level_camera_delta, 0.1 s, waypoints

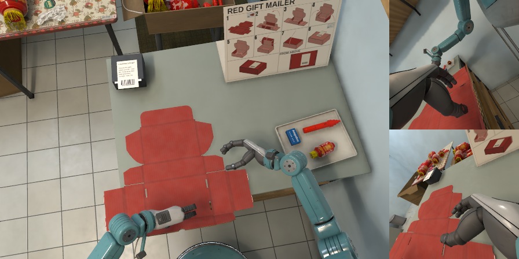R 111 1068 236, -88 35 -32, -15 43 89, 57, tips 15 11 125, 21 83 126, 4 83 125. L -38 1087 48, 32 94 12, -88 34 -33, 57, tips 15 -11 125, 21 -83 126, 4 -83 125. Base. Camera 1952, 0 95 30, 100 0 0

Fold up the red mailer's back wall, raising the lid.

R526506516475501507501t500499500i500500500m499501500 L505515501500498500499t499499500i500500500m500500500 B500500500
